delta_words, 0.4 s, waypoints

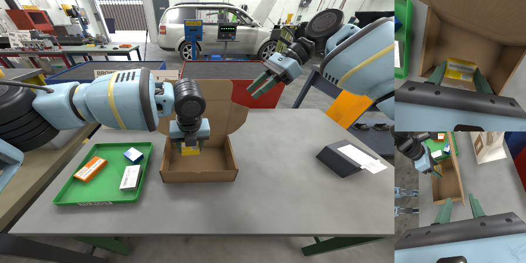R 189 191 420, -64 76 -2, -3 0 100, 40. L -24 347 308, -2 99 17, 99 0 11, 60. Base. Head 0 41. Camera 467, 0 66 75, 100 0 0

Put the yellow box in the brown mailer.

R down 1 near 1 L right 83 down 3 away 6 cw 4 close 4 B500500500 E501499
